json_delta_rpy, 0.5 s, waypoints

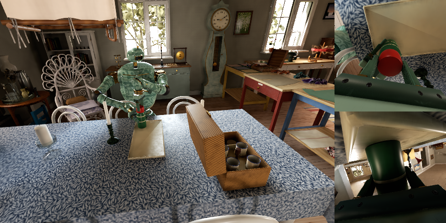R 612 97 72, 70 67 -23, -69 72 0, 69. L 606 94 173, 0 -1 -100, 96 -27 0, 59. Base. Camera 1717 318 683, -90 -1 -44, 0 100 -3

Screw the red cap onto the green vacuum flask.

{"right": {"position": {"x": -0.2, "y": -0.3, "z": 1.3}, "rotation": {"roll": 0.1, "pitch": -0.1, "yaw": 0.0}, "grip": 0.54}, "left": {"position": {"x": -0.6, "y": 0.0, "z": -0.7}, "rotation": {"roll": 0.0, "pitch": 0.0, "yaw": -0.4}, "grip": 0.78}}
